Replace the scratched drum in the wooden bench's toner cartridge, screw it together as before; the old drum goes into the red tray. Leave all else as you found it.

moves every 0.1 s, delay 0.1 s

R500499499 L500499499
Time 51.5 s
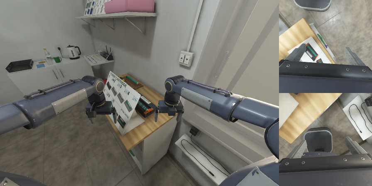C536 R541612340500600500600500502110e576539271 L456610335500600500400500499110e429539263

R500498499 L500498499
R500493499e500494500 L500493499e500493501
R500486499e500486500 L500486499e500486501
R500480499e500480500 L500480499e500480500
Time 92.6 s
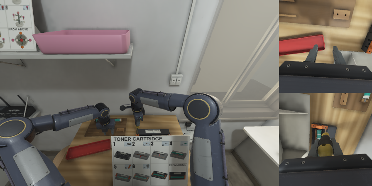C536 R500641357500600500455500589032e556557308 L450661350500600500600500502042e398577296

R501501500500443500500
R501501499500442500500
R501501500500445500500
R501501499500466500500
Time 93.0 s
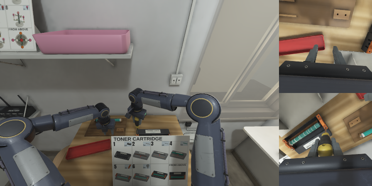C536 R499641357500600500403500526032e560561312 L450661350500600500600500502042e398577296

hold
hold
hold
R501497499500502500500
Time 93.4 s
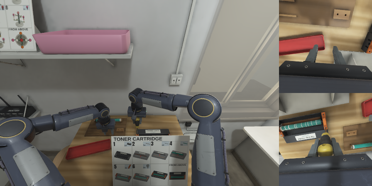C536 R499641357500600500400500506032e560561312 L450661350500600500600500502042e398577296

R501493499500508500500
R501493499500527500500
R501496498500547500500
R501499498500556500500
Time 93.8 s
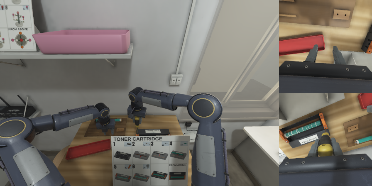C536 R500639357500600500410500544032e558559310 L450661349500600500600500502042e398577296

R501499499500556500500
R501499499500557500500
R501499499501558500500
R500499498501558500500
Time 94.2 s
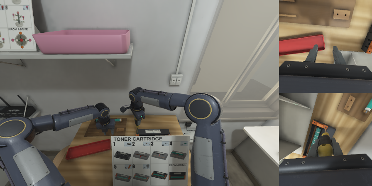C536 R500639357500600500473500596032e554555306 L450661349500600500600500502042e398577296

R500498498500558500500
R501499499500557500500
R501499499500558500500
R500499499500557500500
